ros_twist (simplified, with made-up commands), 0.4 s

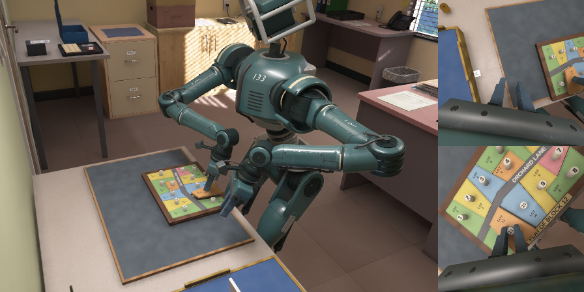R 298 63 65, 24 -16 -96, -62 -78 -3, 13. L 360 306 157, 38 -20 -90, -46 -89 0, 24. Base. Camera 787 1065 838, -41 -78 -48, -89 45 4

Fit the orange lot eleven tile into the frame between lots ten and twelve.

right_twist: {linear: {x: 0.000, y: -0.006, z: -0.019}, angular: {x: 0.00, y: 0.00, z: -0.02}}
right_gripper: {position: 0.007}
left_twist: {linear: {x: 0.000, y: 0.000, z: 0.000}, angular: {x: 0.00, y: 0.00, z: 0.00}}
left_gripper: {position: 0.024}
cmd_vel: {linear: {x: 0.000, y: 0.000}, angular: {z: 0.000}}
